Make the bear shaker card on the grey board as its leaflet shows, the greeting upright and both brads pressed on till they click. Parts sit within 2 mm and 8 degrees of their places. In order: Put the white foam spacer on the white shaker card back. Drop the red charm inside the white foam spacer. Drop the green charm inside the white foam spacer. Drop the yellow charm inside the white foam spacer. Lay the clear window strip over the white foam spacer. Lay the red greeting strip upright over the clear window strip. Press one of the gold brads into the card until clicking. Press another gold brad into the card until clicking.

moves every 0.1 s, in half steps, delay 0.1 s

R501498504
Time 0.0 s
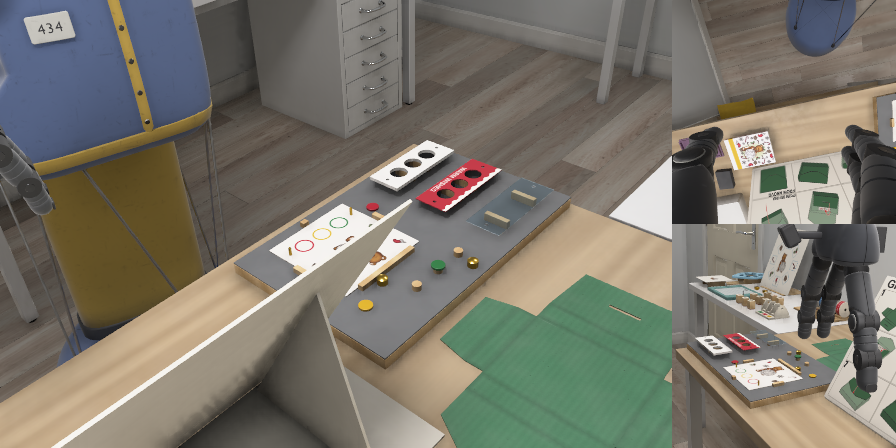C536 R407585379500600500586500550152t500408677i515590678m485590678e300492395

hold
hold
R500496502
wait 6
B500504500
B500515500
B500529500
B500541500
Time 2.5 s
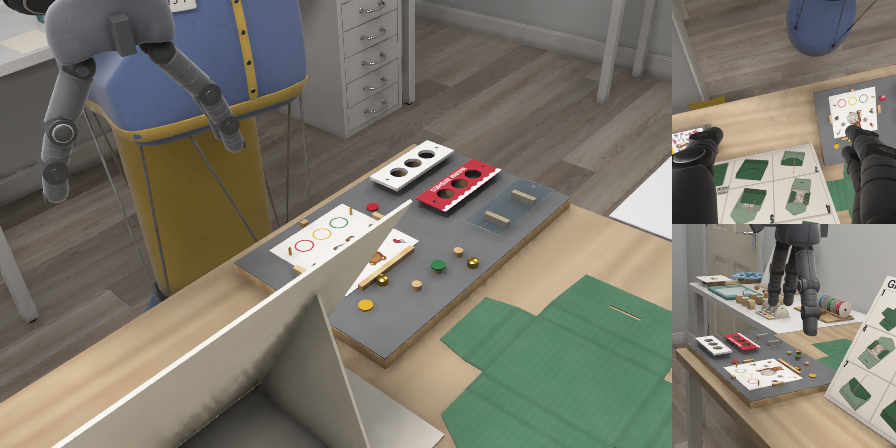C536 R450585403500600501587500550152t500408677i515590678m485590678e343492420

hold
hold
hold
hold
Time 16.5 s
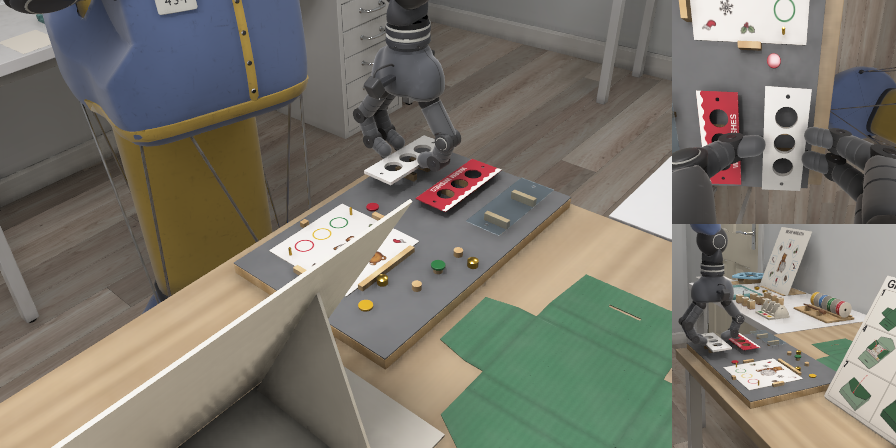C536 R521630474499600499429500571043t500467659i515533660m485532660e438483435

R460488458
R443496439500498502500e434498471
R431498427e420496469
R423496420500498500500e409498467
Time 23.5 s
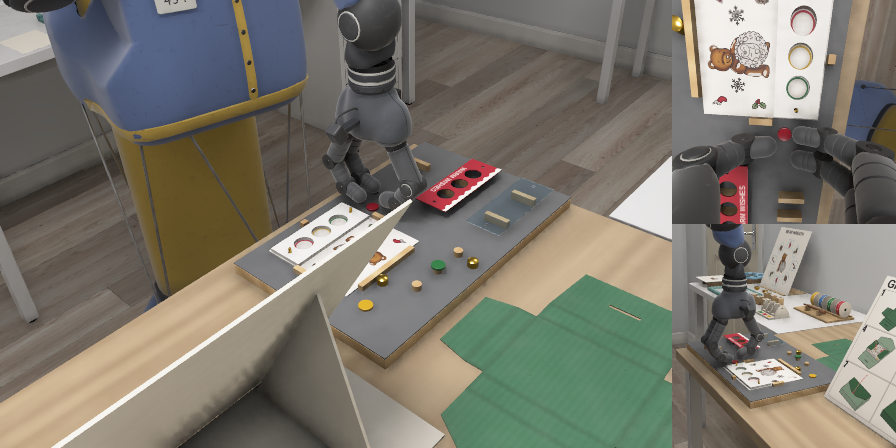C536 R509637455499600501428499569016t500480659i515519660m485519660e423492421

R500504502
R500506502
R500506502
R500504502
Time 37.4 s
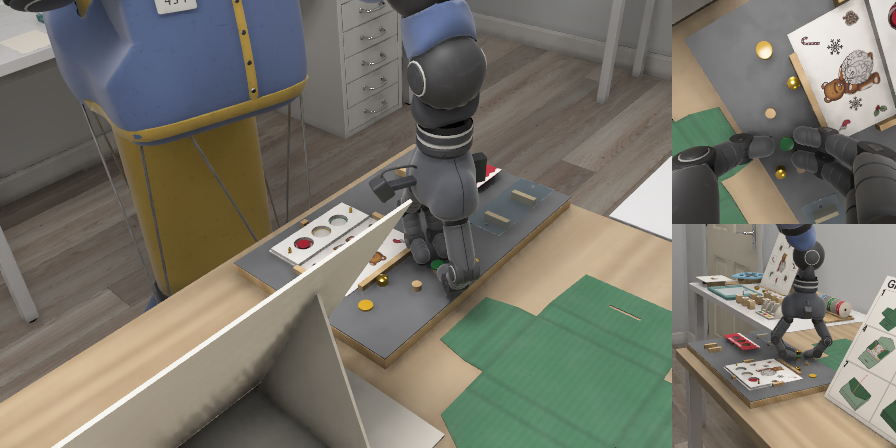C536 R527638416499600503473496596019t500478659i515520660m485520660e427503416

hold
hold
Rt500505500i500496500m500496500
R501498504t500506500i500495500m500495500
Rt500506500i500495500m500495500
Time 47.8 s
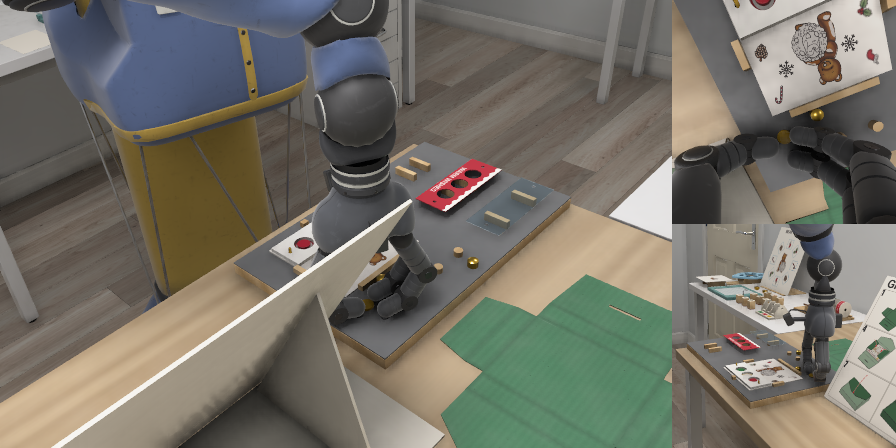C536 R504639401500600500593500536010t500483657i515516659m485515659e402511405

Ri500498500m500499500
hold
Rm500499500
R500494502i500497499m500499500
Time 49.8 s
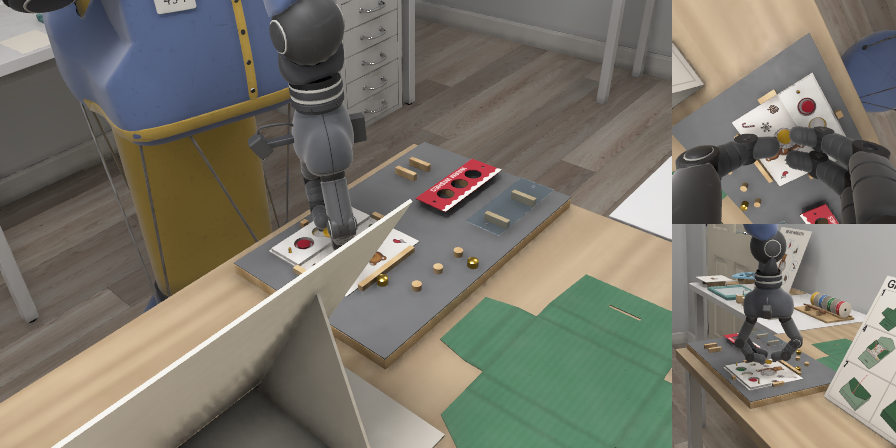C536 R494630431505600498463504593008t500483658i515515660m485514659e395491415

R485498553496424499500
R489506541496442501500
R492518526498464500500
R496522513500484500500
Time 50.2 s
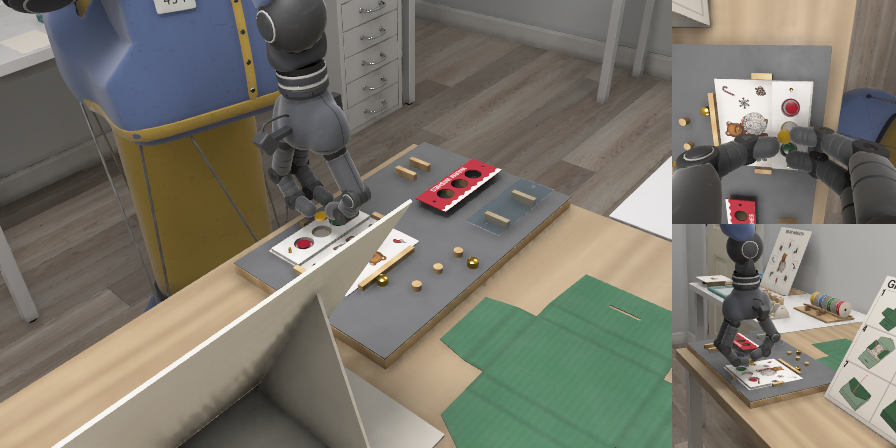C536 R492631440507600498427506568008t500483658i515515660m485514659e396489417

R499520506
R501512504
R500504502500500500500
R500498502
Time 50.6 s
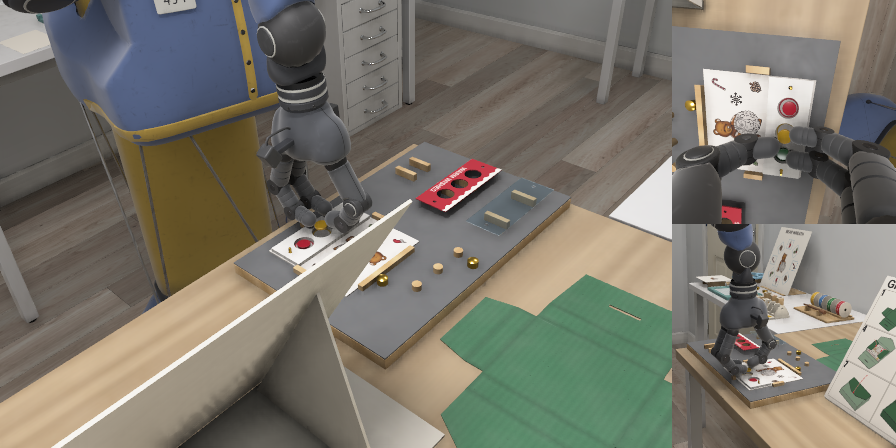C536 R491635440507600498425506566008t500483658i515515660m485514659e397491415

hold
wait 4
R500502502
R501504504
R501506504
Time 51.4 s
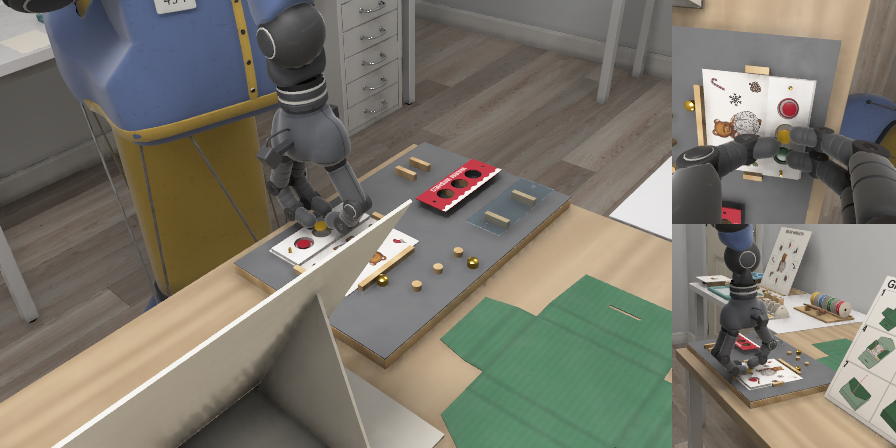C536 R491636440507600498425506566008t500483658i515515660m485514659e397491415

R500504502
R500502502
Ri500498500
Rt500501500i500499500
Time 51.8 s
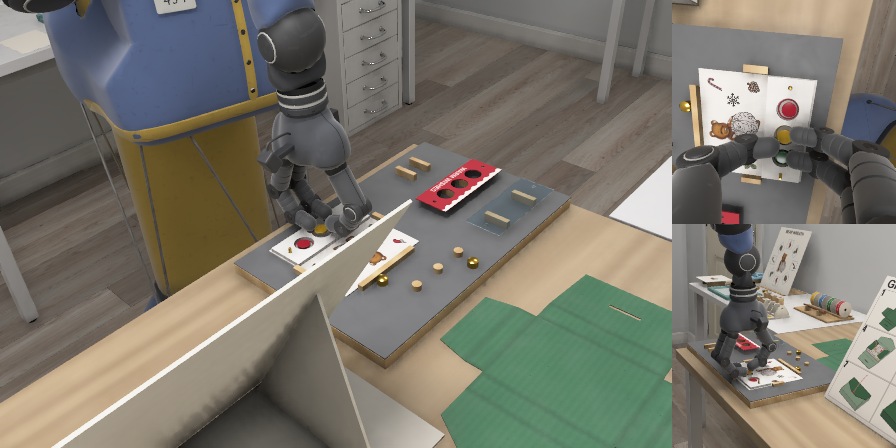C536 R491637440507600498425506566008t500483658i515515660m485514659e397492415

Rt500499500i500501500m500501500
Rt500497500i500502500m500503500
Ri500503500
hold
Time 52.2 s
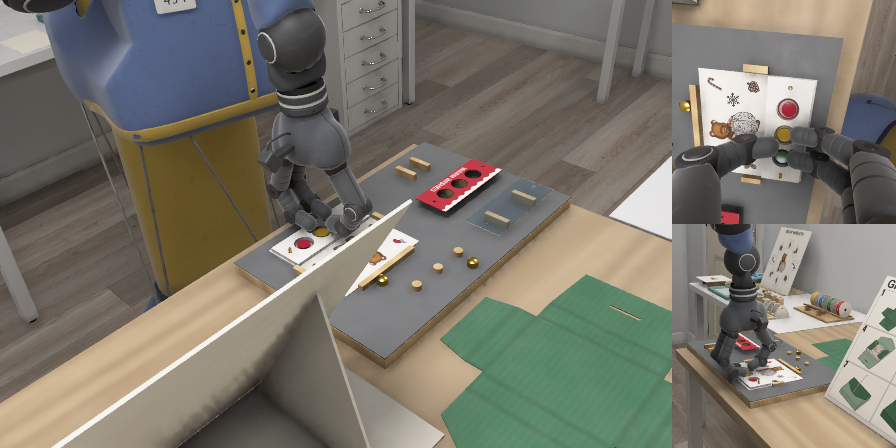C536 R491637440507600498425506566012t500481658i515517660m485516659e397492415

Ri500502500
hold
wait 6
R500492502t500492500i500508500m500509500e499494504
R500484502t500484501i500518500m500518501
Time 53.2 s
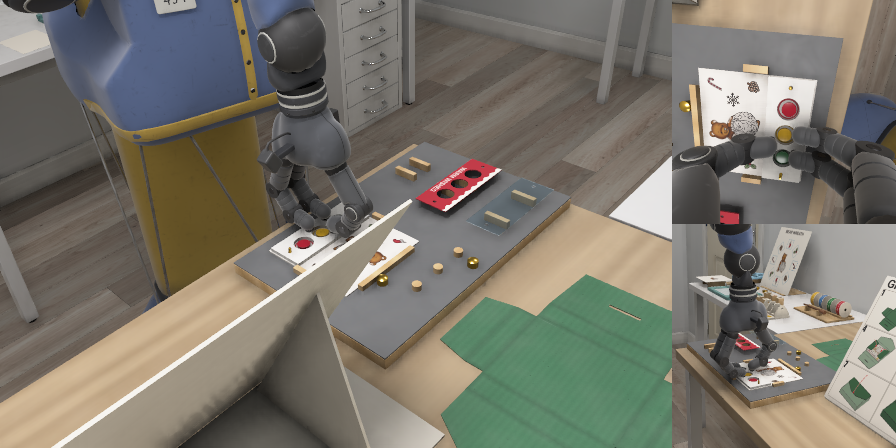C536 R491636440507600498425506566018t500479658i515520660m485518659e397491415

R505470503t500485501i500515500
R511462504
R529470505m500504500
R550486508500500502500
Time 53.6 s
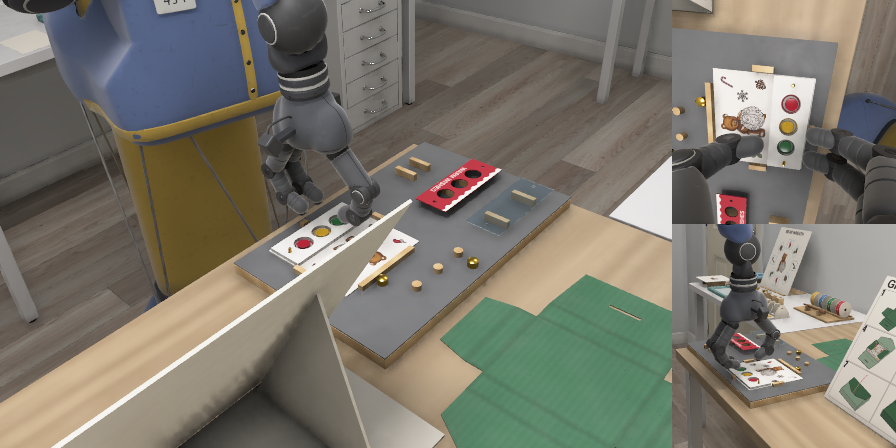C536 R494630441507600498425507566048t500464659i515535660m485534660e397488418

R579494511501502504500e579502513
R599496511501502504500e598504517
R608498514501502504500e603510519
R612498515500502502500e603516521
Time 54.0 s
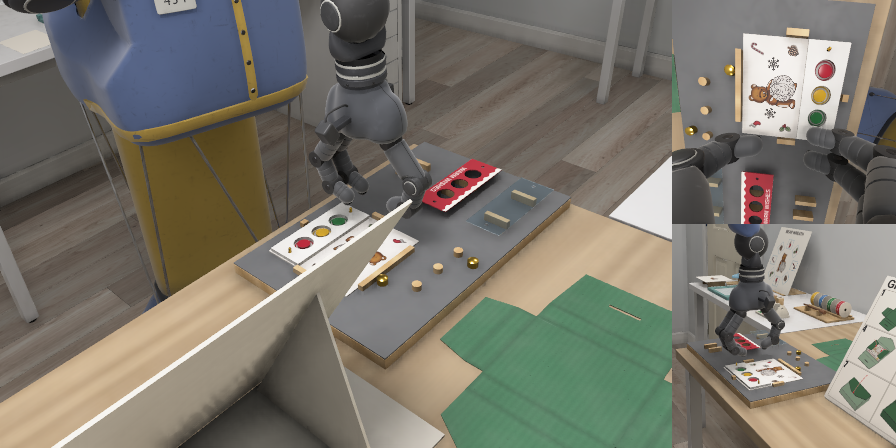C536 R517630443503600499426503567049t500464659i515535660m485535660e418488422

R612498515500502502500e602518525
R612496513500502502500e602520529
R610496512500502502500e597522532
R606498512500502502500e595526534
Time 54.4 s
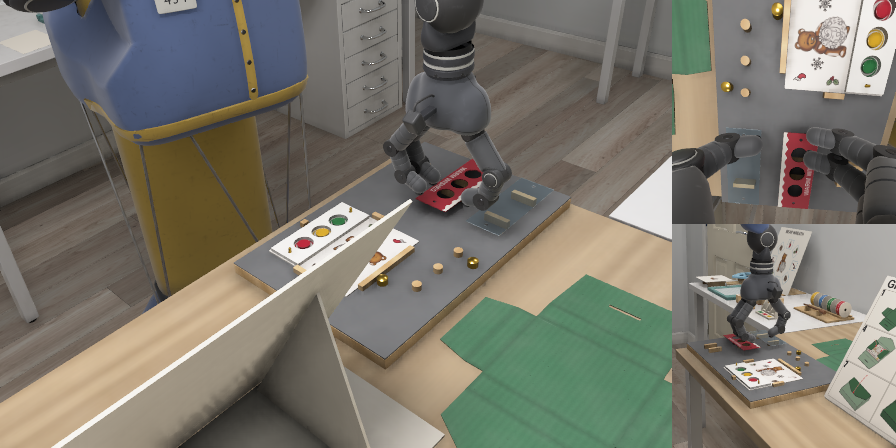C536 R539629445501600500427500568048t500464659i515535660m485535660e440492429

R589502511500502502500e580526531
R571504510500502500500e563524526
R542512507
R519516505
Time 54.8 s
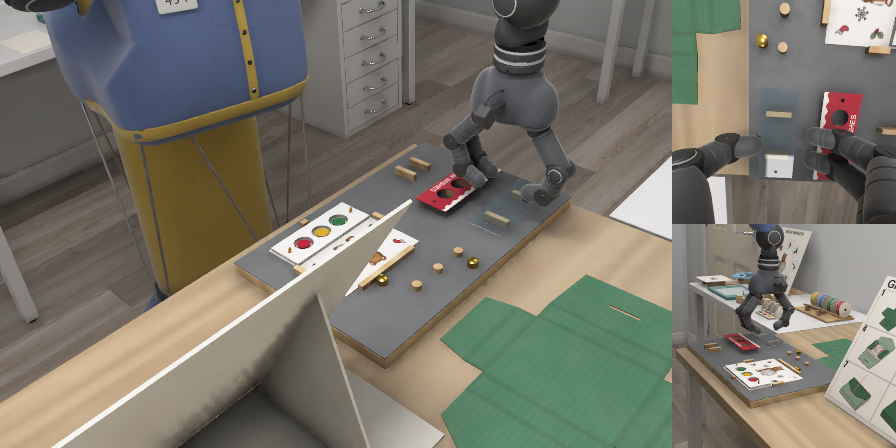C536 R554631447499600501428498569048t500464659i515535660m485535660e454496435

R507508503
R502500502
hold
hold
hold
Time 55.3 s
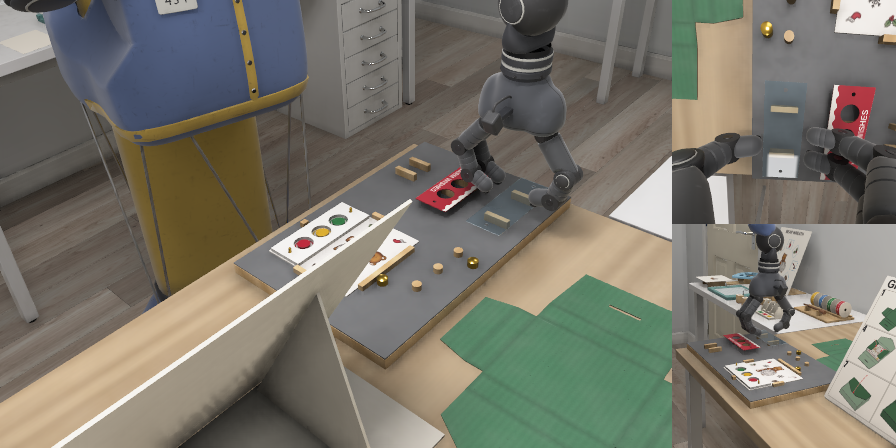C536 R555633447500600501428499569048t500464659i515535660m485535660e455497435

hold
hold
R498498500
hold
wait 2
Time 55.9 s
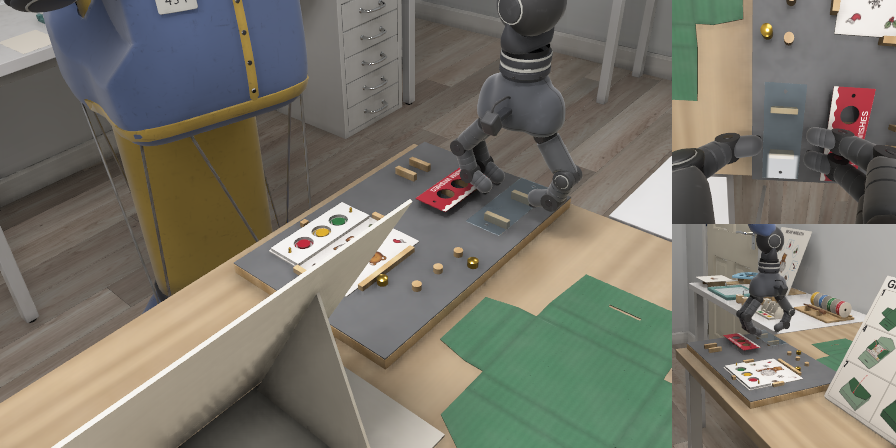C536 R555633447500600501428499569048t500464659i515535660m485535660e455497435

R500500500
R497500496
R495500495
R495504497
R498508500
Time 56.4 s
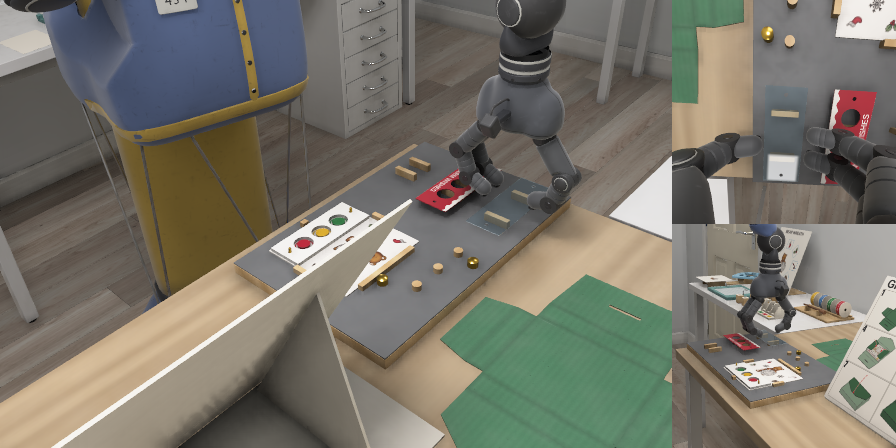C536 R554633446500600501428499569048t500464659i515535660m485535660e454498434

R500510502
R500510502
R500508502
R501506504
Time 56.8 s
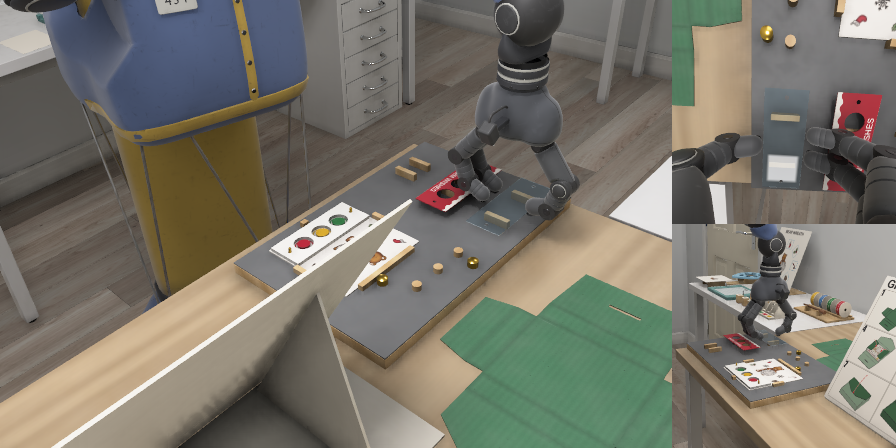C536 R554636446500600501428499569048t500464659i515535660m485535660e455499434

hold
R500500502
Rt500504500i500495500m500496500
Rt500505500m500495500
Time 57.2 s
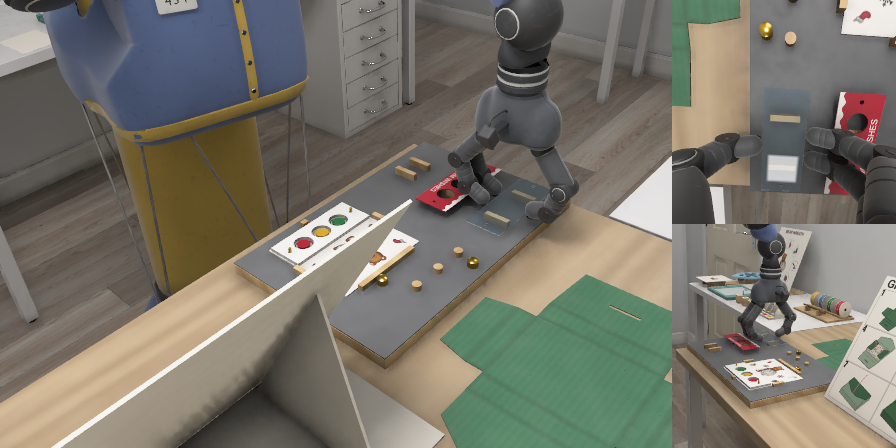C536 R554636446500600501428499569048t500464659i515535660m485534660e455500433

Ri500495500m500495500
Rt500499500i500499500m500499500
Rt500500499i500499499m500498499
Ri500499499
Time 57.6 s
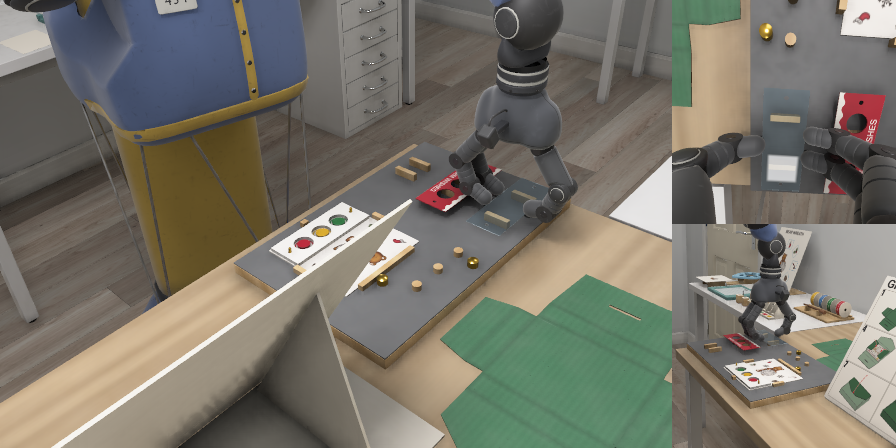C536 R554636446500600501428499569042t500466659i515531660m485531660e455500433

Rt500504499i500496499m500496499
hold
Ri500497500m500497500
Rt500503499i500497499m500497499
hold
Rt500504499
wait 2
R501494504
R501486504
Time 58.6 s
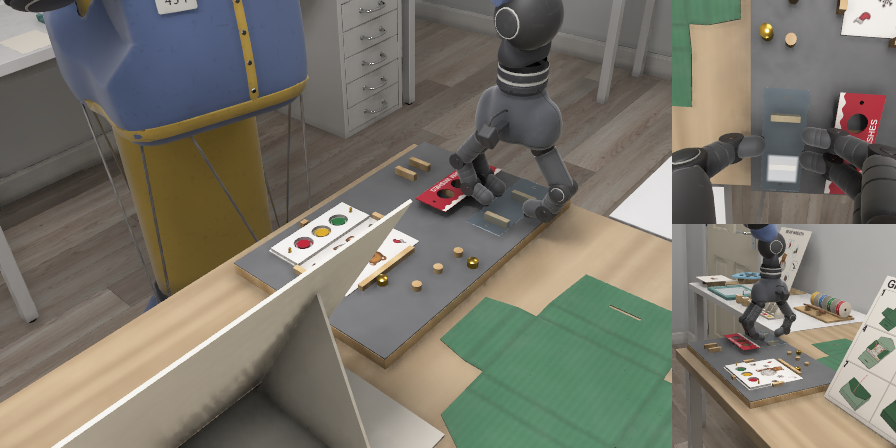C536 R554636446500600501428499569039t500468658i515529659m485529660e455499434

R498472502
R494462501
R478468500
R457480497e468482489
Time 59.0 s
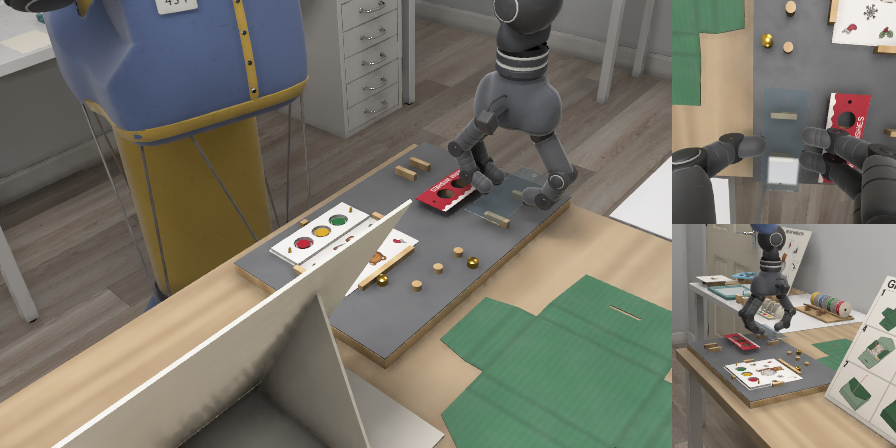C536 R552630445500600500428499569039t500468659i515529659m485529659e451496434

R430492494e448482479
R410496493
R395498492
R388498489
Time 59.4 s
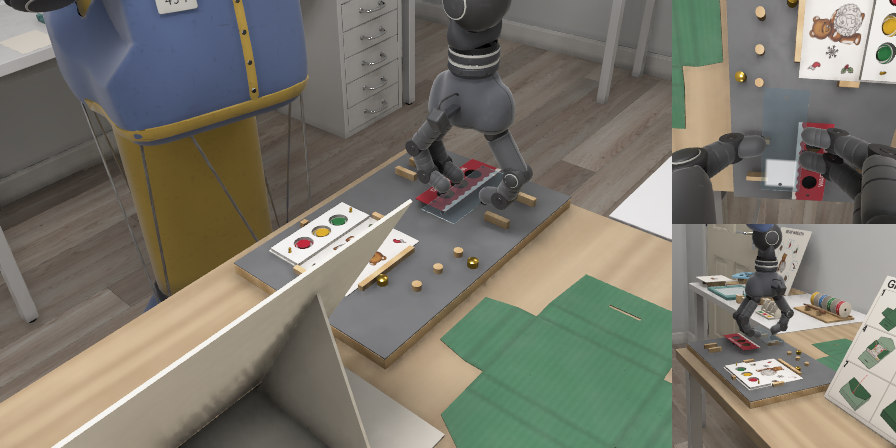C536 R533629443500600500428500569039t500468659i515529659m485529659e435491427

R389498491e412484473
R389498491498500502500
R389496491
R391498490
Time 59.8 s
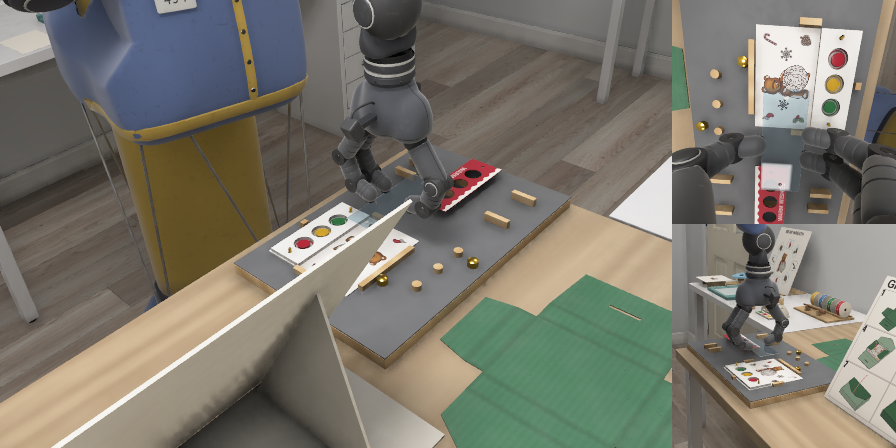C536 R508629441500600499428501569039t500468659i515529659m485529659e414488421

R403500490e416494486
R420502494
R449510499
R473520499
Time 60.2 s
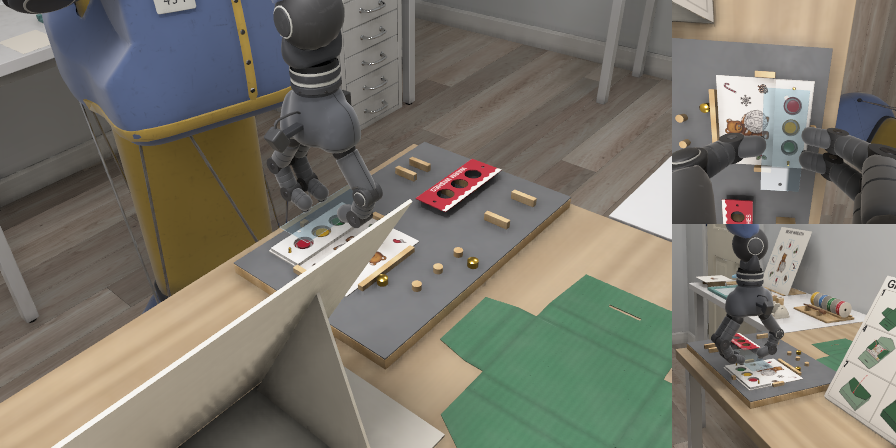C536 R490631438500600500428501569039t500468659i515529659m485529659e399487418

R490522500
R498516502
hold
hold
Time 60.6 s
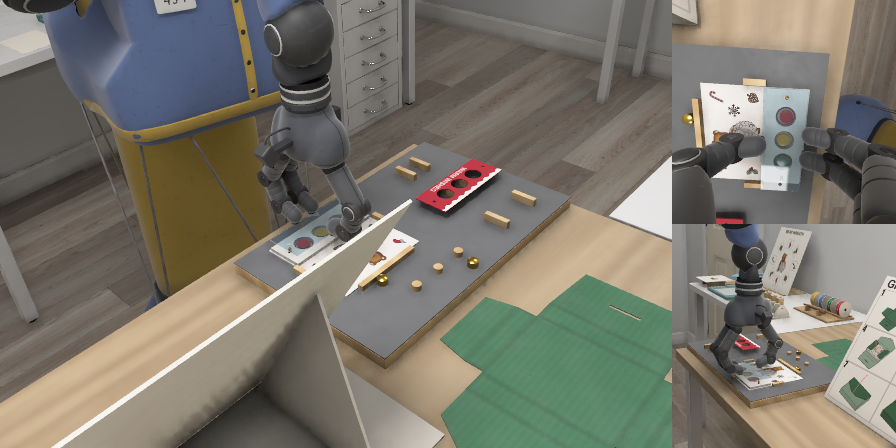C536 R489634438500600500428500569039t500468659i515529659m485529659e399489417

hold
R500498502
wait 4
R501500504
R501502504
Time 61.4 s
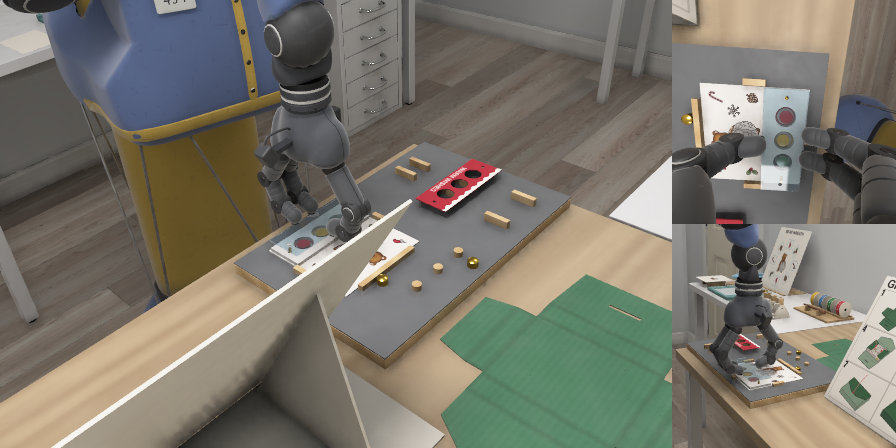C536 R489634438500600500428500569039t500468659i515529659m485529659e399490417

R500504502498498502500
R500504502
R503506504500500500500
R500506502
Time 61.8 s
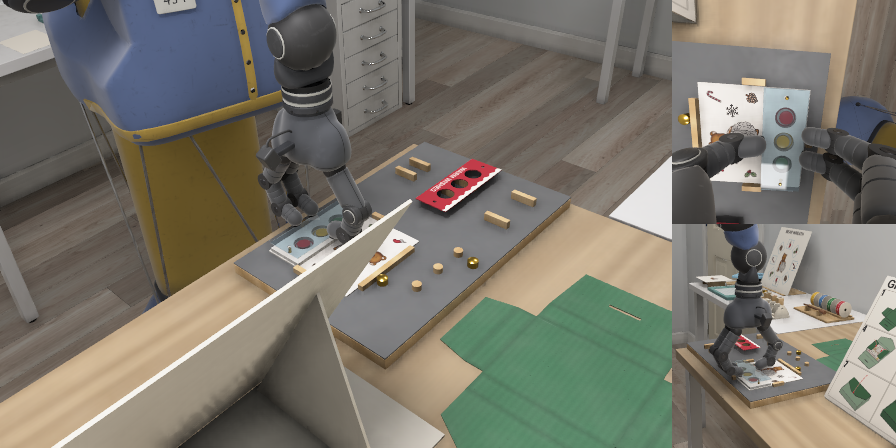C536 R489635438499600499427500569039t500468659i515529659m485529659e400490416

R500504502
R500502502
hold
R500502502
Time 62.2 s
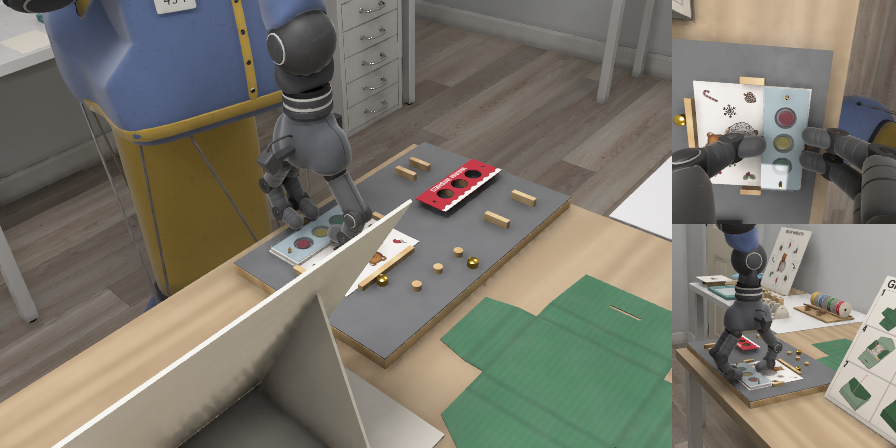C536 R489637438499600500427500569039t500468659i515529659m485529659e401491416

hold
R500502502
R500498502
hold
hold
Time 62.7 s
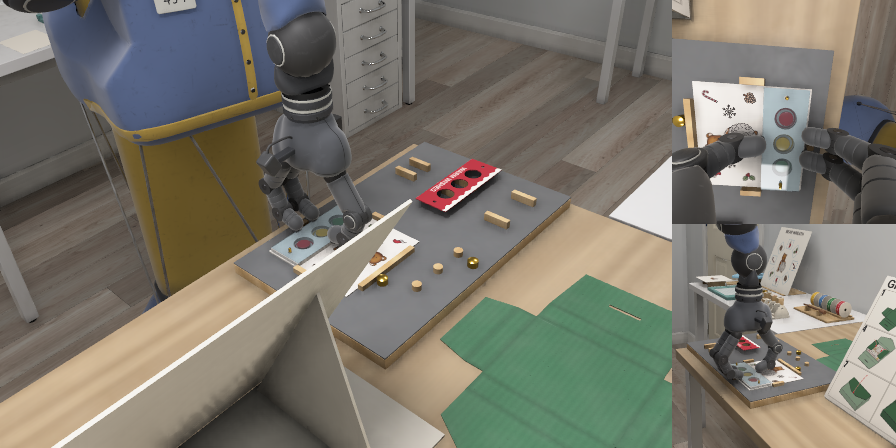C536 R489637438499600500427500569039t500468659i515529659m485529659e401491416

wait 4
Rt500503499i500497500m500497500
Rt500500499i500501500m500501500
Rt500497500i500504501m500504501
Rt500496501i500505501m500506501
Rt500495501i500506501m500506501
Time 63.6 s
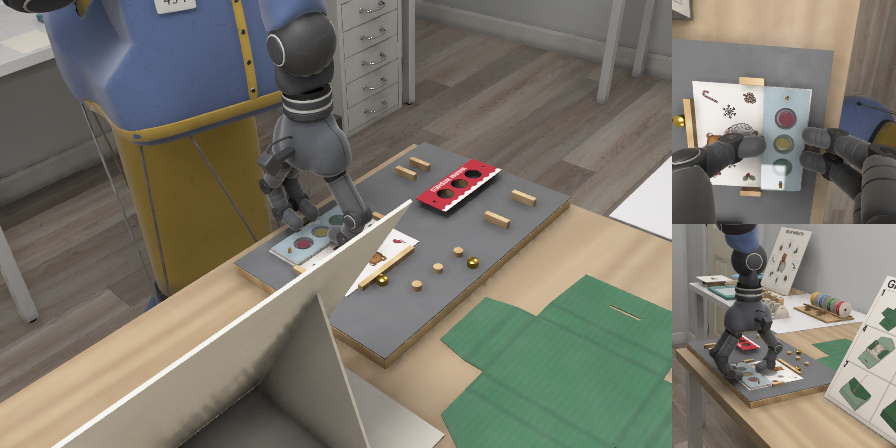C536 R489637438499600500427500569041t500467658i515531660m485530660e401491416

R501498504m500506501
Rt500499500
Ri500501500
Ri500499500m500499500
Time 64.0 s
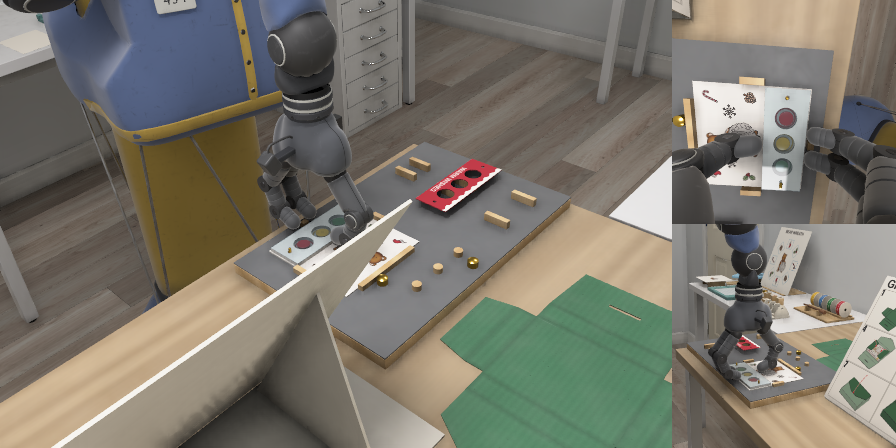C536 R489637438499600500427500569050t500463659i515536661m485536660e401491416

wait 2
R500490502
R500482502
R507470505
R518466511
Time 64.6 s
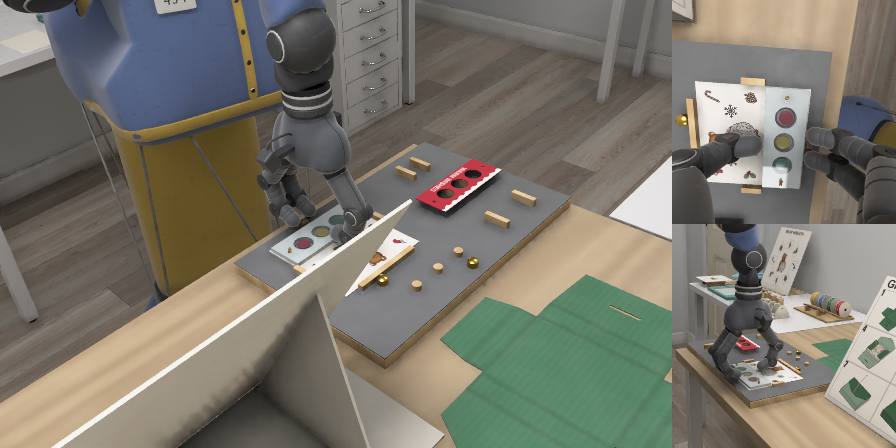C536 R489635438499600500427500569049t500463659i515535661m485535660e400490417

R540474521
R562490530e559498512
R584498538e582504514
R597498546e593508519
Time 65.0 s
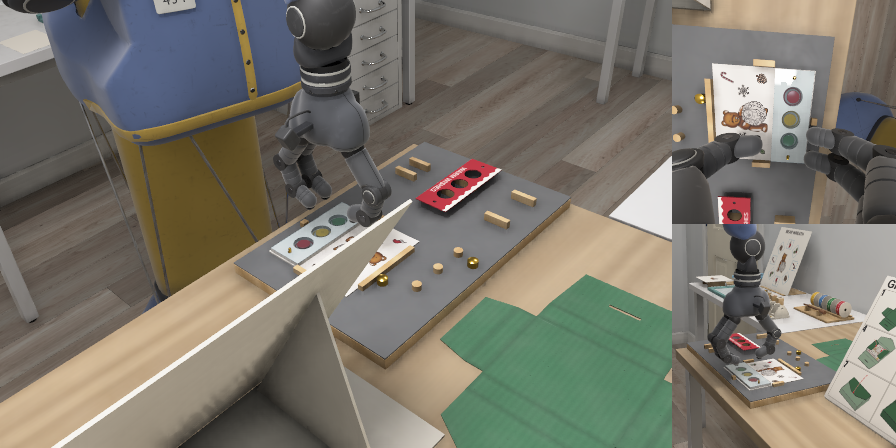C536 R500631443499600499427500569049t500463659i515535661m485535660e412488420

R602496549e595510522
R604498549502500498500e594514524
R602498549e592516527
R598498548e586516528
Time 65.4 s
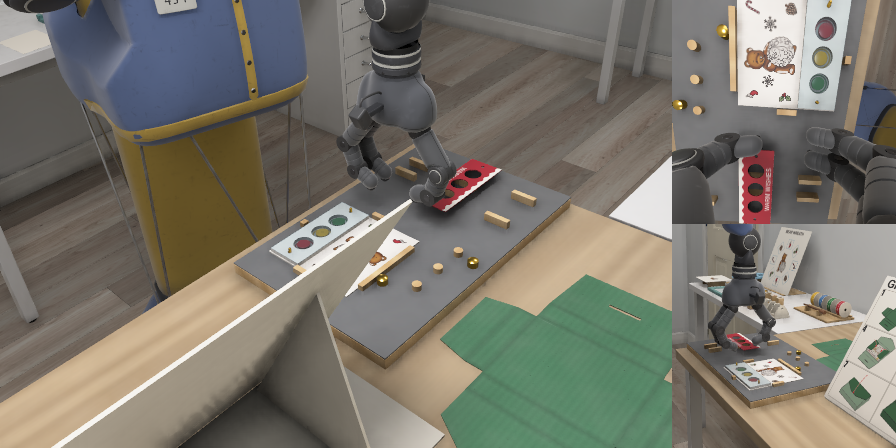C536 R522631453499600500428499569049t500463659i515535661m485535660e433490427

R584500540500502498500e573518526
R564504532e558518520
R538506520
R520508509
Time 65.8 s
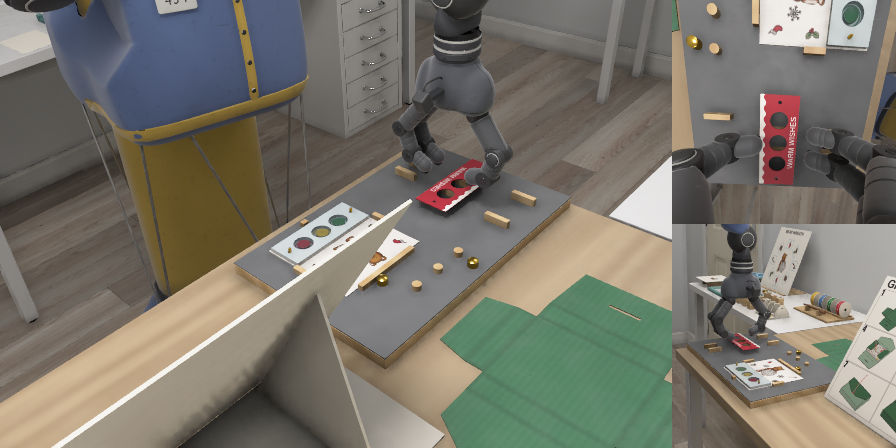C536 R538631461499600500428499570049t500463659i515535661m485535660e446493432

R507506505
hold
hold
hold
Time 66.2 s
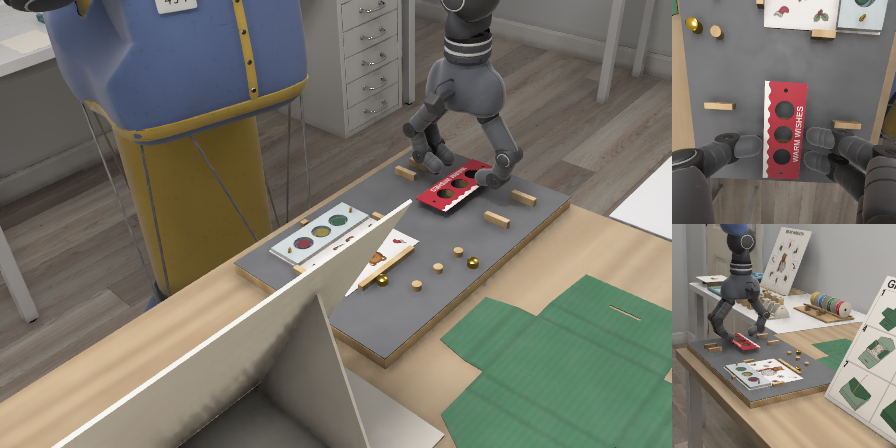C536 R540633462500600500428499570049t500463659i515535661m485535660e447493432

hold
R498500500
R495502497
R495502495
R498506498
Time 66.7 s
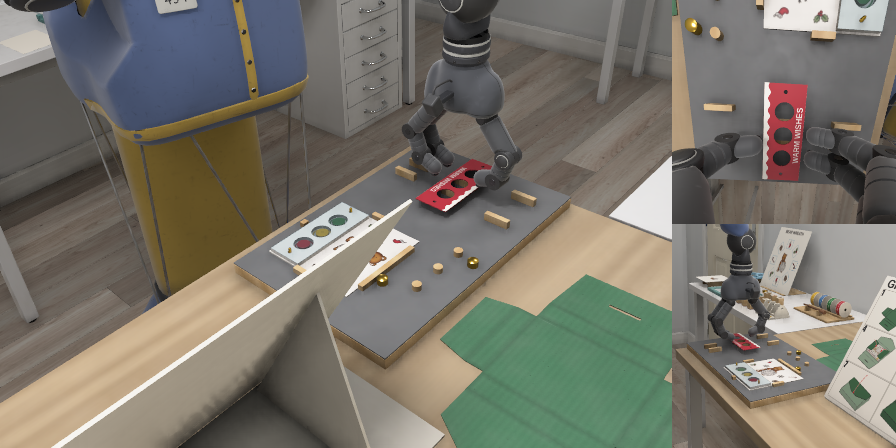C536 R539633461500600500428499570049t500463659i515535661m485535660e446494432

R500508502
R501510504
R500508502
R500506502
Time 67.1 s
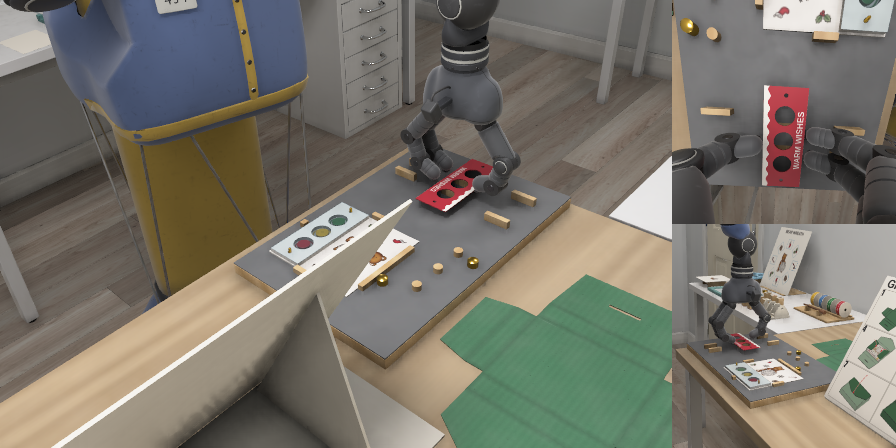C536 R539635461499600500428499570049t500463659i515535661m485535660e447495431

R500504502
hold
hold
Rt500505500i500495500m500495500
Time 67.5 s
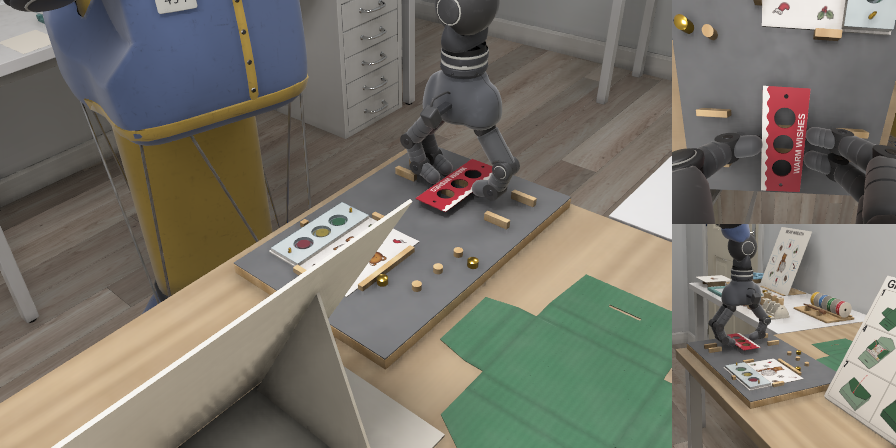C536 R539636461500600500428499570049t500463659i515535661m485535660e447496431

hold
Ri500495500
Rt500500499i500499499m500499499
Rt500501499i500498499m500498499
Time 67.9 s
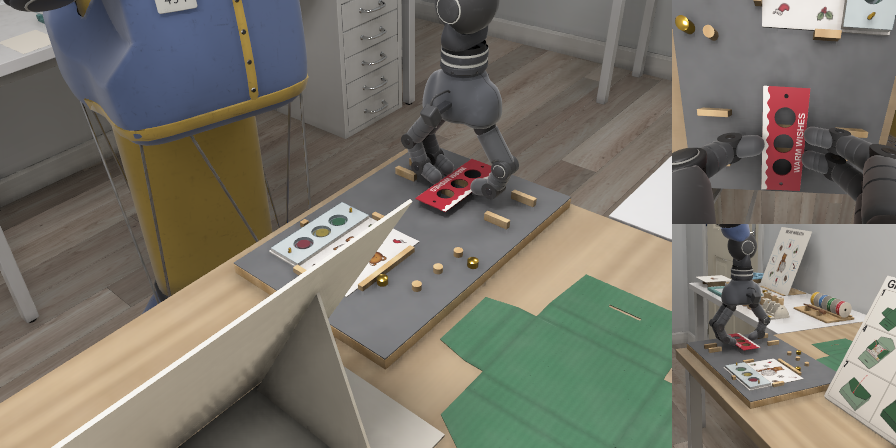C536 R539636461500600500428499570043t500466659i515531660m485531660e447496431

hold
Rt500504499i500496499m500496499
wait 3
R500496502
R500488502
R500472502
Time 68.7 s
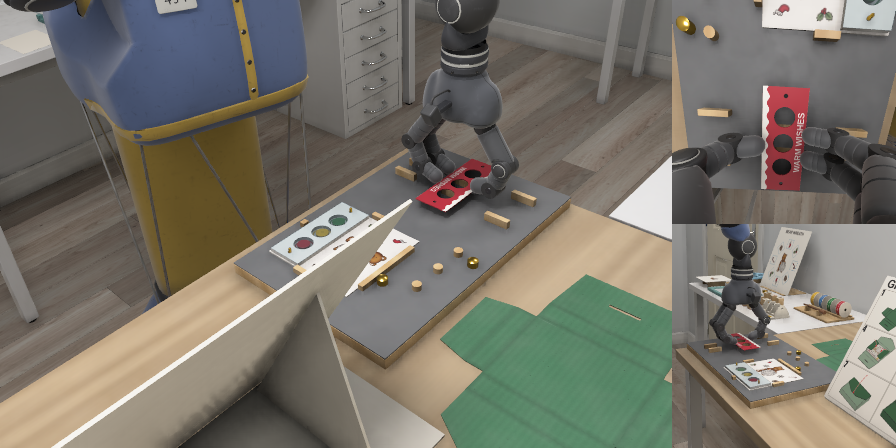C536 R539635461499600500428499570041t500467659i515530660m485530660e447495431

R494462501
R477470494
R459482485e461486488
R434492471e441486478
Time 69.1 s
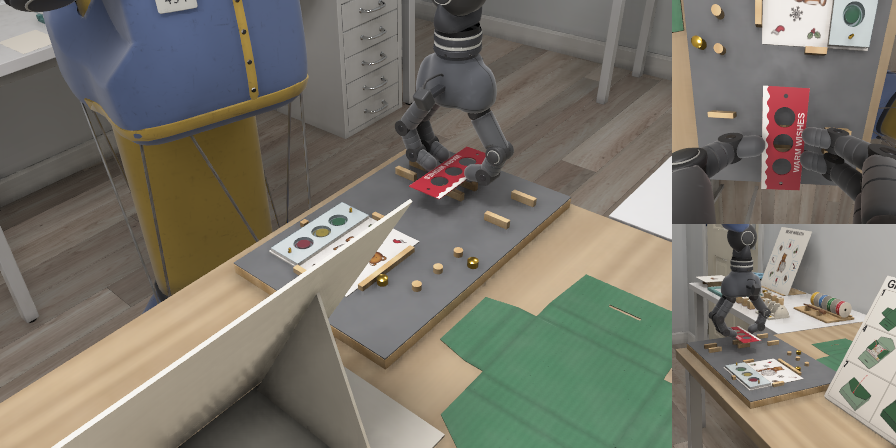C536 R534629459500600500428500570041t500467659i515530660m485530660e440491430

R413496464e424490469
R402498460e411494465
R397498457e405494468
R397498457498500502500e404494472
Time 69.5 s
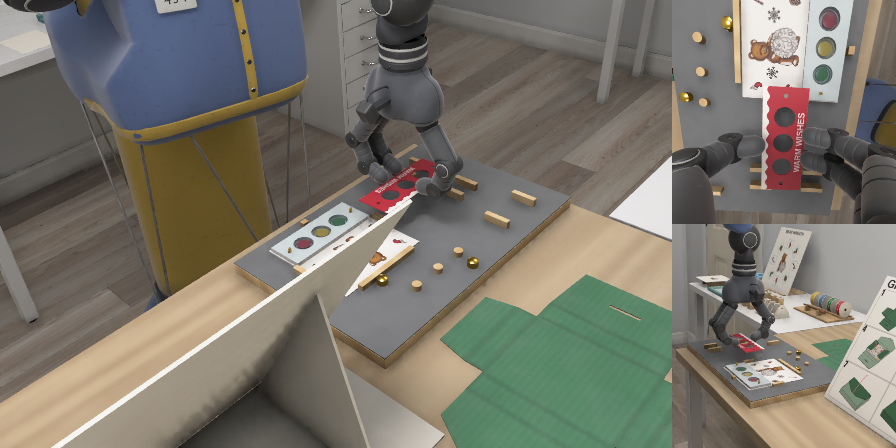C536 R513629449500600500428500569041t500467659i515530660m485530660e421488423

R399498459e405498476
R410498463e413500480
R426500470e426500484
R450510480e457508487
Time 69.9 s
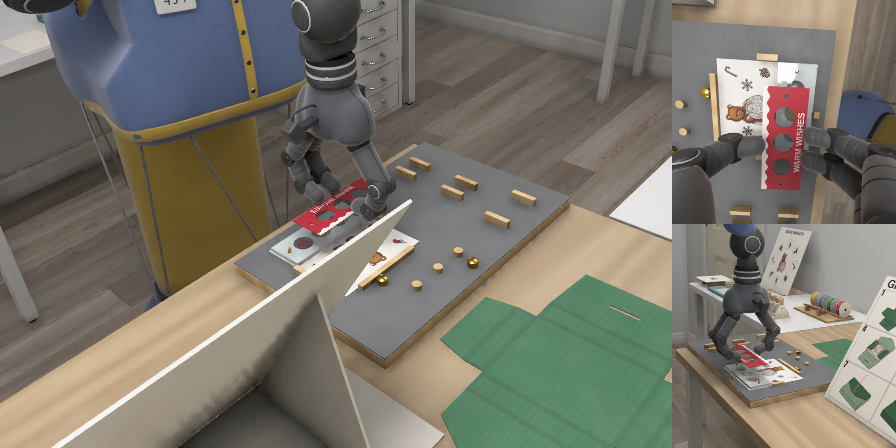C536 R493629441500600500428500569040t500467659i515530660m485530660e401487418

R472520489e482514487
R489520498
R498516502
hold
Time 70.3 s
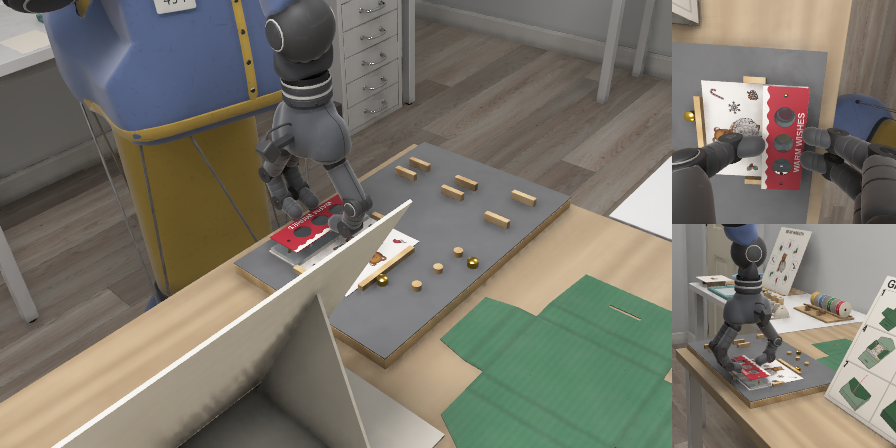C536 R489634439499600500428500570040t500467659i515530660m485530660e399490416

R500500502
hold
hold
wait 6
R502500502502500502500
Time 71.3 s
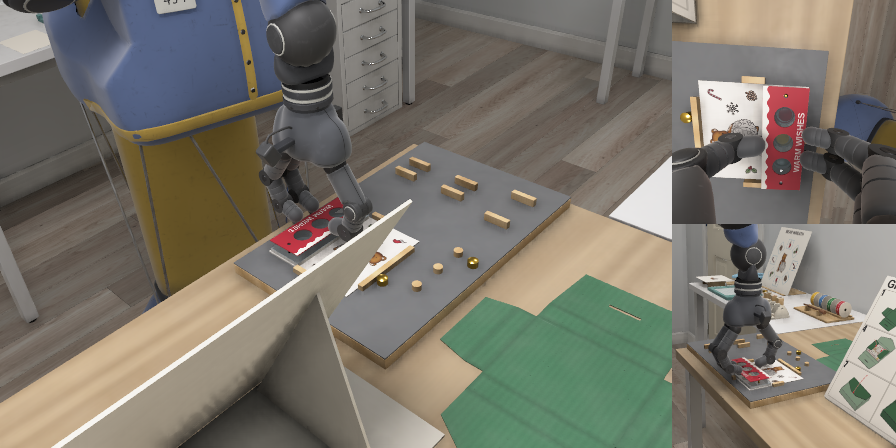C536 R489634439499600500428500570041t500467659i515530660m485530660e400490416

R502504502
R500504502
R501504504
R501506504
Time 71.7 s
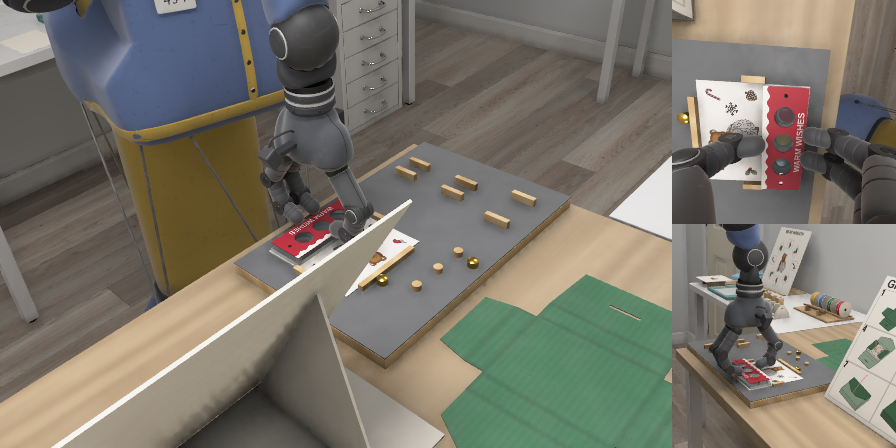C536 R490635439498600501428498570041t500467659i515530660m485530660e400491416

R500506502
hold
R500500502
R501500504
